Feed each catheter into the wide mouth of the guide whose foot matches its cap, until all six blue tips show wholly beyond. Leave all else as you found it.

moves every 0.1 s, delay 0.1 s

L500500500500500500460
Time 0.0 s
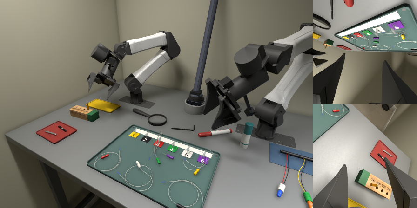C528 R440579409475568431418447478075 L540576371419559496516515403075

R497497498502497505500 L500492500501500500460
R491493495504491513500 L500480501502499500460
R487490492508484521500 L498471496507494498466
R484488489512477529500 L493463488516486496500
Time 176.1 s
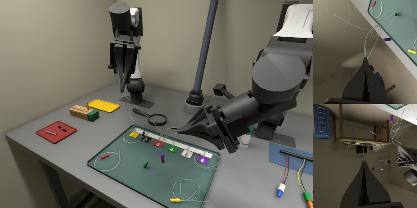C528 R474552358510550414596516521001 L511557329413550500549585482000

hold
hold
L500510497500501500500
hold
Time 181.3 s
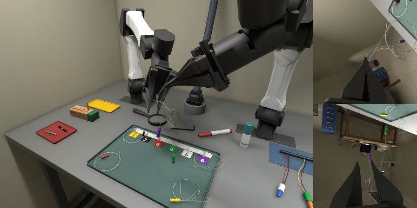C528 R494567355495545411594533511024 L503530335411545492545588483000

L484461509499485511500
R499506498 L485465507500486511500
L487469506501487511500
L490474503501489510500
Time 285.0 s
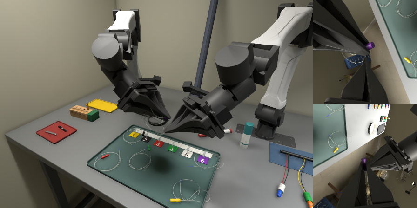C528 R505563342565557449564423495007 L504559335420549467550586507000

hold
L507506504505494497500
hold
hold
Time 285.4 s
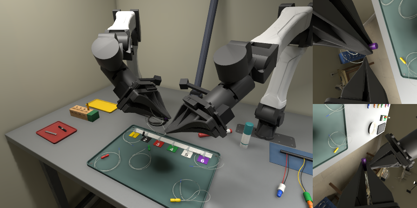C528 R505563342565557449563423494007 L504559334423551463549586516000

hold
hold
hold
hold
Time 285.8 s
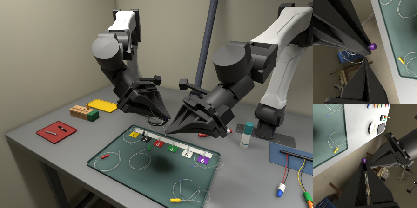C528 R505563341565557449563423494007 L505560334423552463550585518000

hold
hold
hold
hold
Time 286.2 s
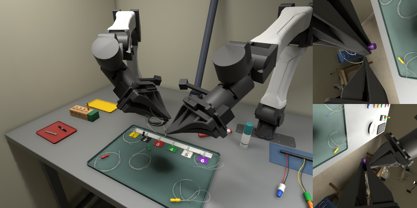C528 R505563342565557449563423494007 L505560334423552463550585518000

hold
hold
hold
hold
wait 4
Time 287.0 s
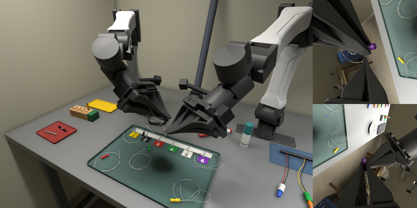C528 R505563342565557449563423494007 L505560334423552463550585518000

hold
hold
hold
hold
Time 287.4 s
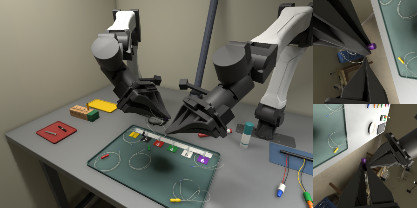C528 R505563342564557449563423494007 L505560334423552463550585518000

hold
hold
L505502505501499499514
hold
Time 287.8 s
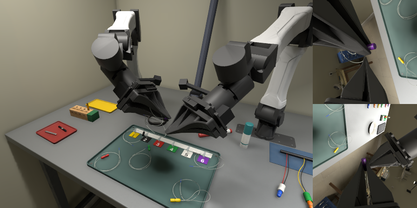C528 R505563342564557449563423494007 L505560334423552463550585518000

hold
hold
L509499506501500499500
L517493507499501500500
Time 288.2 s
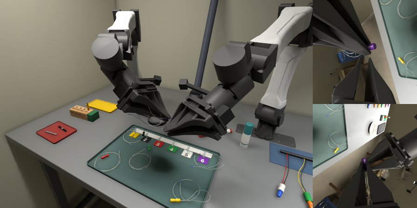C528 R505563342564557449563423494007 L505560334423552463550585518014

L526482508497504500500
L533470510492507499500
L536469506488512494500
L534484500485520485500
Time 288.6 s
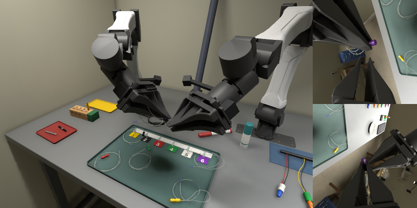C528 R505563342564557449563423494007 L508556335422550462549586515014

L531497494482528477500
L530503489478535473500
L531513487476541471500
L534521490477544471500
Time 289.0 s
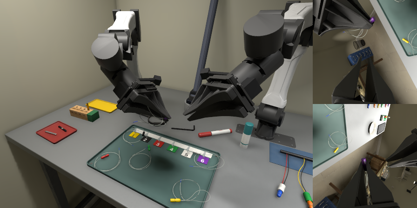C528 R505563342564557449563423494007 L516548331423553465559580491014

L534522494479544475500
L531517498483540481500
L525512501487533487500
hold
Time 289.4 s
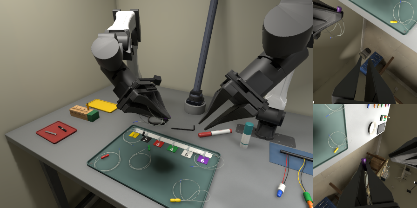C528 R505563342564557449563423494007 L524552325427564477567559454014

hold
hold
hold
hold
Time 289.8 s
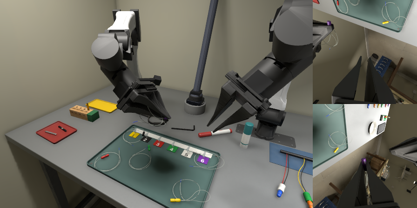C528 R505563342564557449563423494007 L528554326428568485561551439014

hold
R496503502499497501500 L500500500501502499500
R497517505502491502500
R497532508503485503500
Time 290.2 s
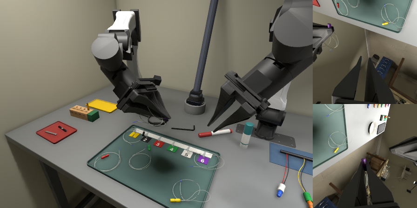C528 R505563342564557449563423494007 L528554326428568486560550438014

R498548511506480504500 L500500499
R501559512507477505500
R504563515508476507500
R502560515507476511500
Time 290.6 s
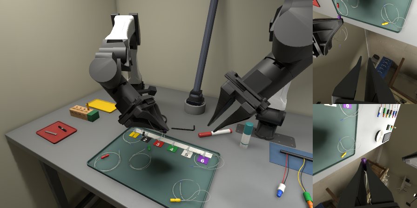C528 R504575343568562461568426501007 L528554326428568486560550438014

R500556514507477515500
R499552513506478517500
R499551514507479519500
R498547515508481518500
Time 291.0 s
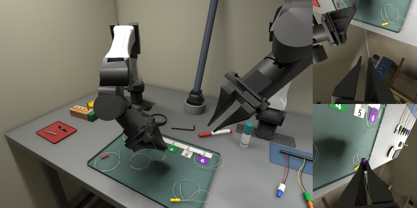C528 R505589344567571477574434511007 L528554326428568486560550438014

R496541514508483516500
R494530512
hold
R494512508503495506500
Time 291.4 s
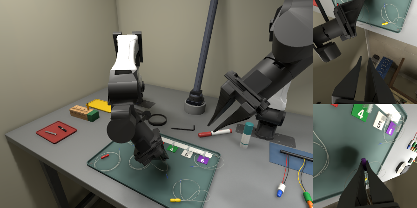C528 R505599347560579489579442518007 L528554326428568486560550438014

hold
hold
hold
R498510503503497507500
R497514504505495510500
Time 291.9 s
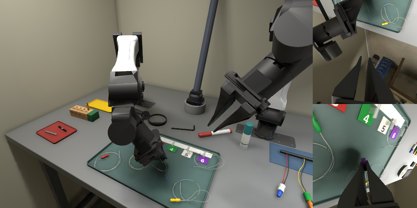C528 R504599348559580491580443519007 L528554326428568486560550438014

R496518505507494513500
R496524506508493514500
R495529508508494513500
R495533508506495510500
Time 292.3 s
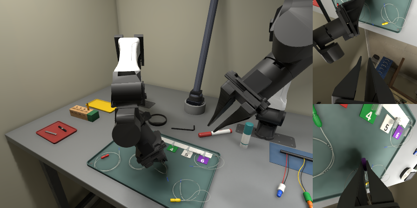C528 R504600346554584494583448521007 L528554326428568486560550438014

R494529507
R495522504503497505506
hold
R496516503
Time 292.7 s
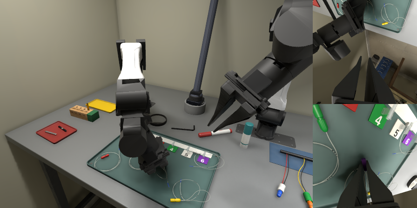C528 R504605348549587498585452521009 L528554326428568486560550438014

hold
hold
hold
R492497501499502505507
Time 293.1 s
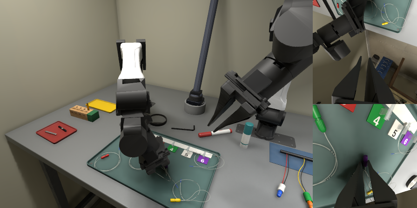C528 R504605348550587498585452521013 L528554326428568486560550438014

R489479501497506506500
R484467503497508507500
R480458506497510510500
R478449503491510511500
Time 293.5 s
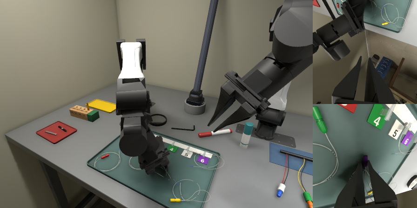C528 R503604348548588497586453519013 L528554326428568486560550438014

R473448503486510513500
R467453514481508518500
R460460523476506524500
R455465529472506528500
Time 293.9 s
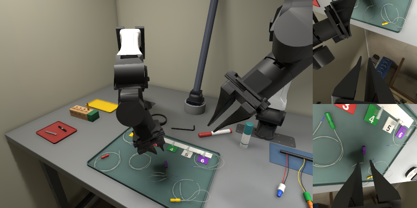C528 R498592350540591486591462518020 L528554326428568486560550438014

R454467528469507529500
R458470518470507526500
R466475508474506522500
R475482498480504516500
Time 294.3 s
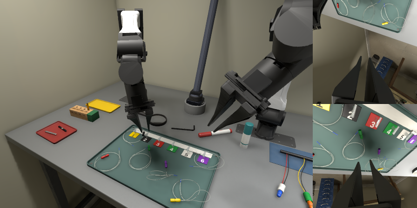C528 R487584364518593467598487517020 L528554326428568486560550438014

hold
hold
hold
hold
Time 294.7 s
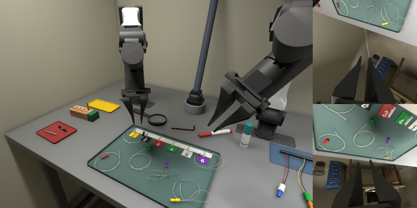C528 R482581365507589455599500514020 L528554326428568486560550438014

hold
hold
hold
R502503498496500502497
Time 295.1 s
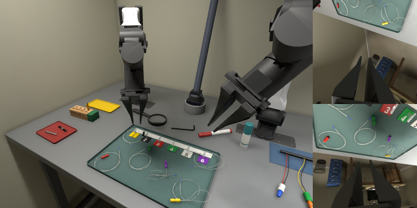C528 R481581364506588453599501514020 L528554326428568486560550438014

R507511499495501501497
R514524500494501501500
R520535502493501500500
R522544500493501500500
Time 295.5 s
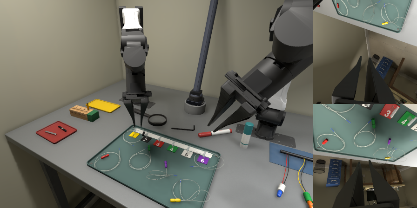C528 R483585365506589454599502515017 L528554326428568486560550438014

R520547496
R514540491
R508532487492503500500
R503523486
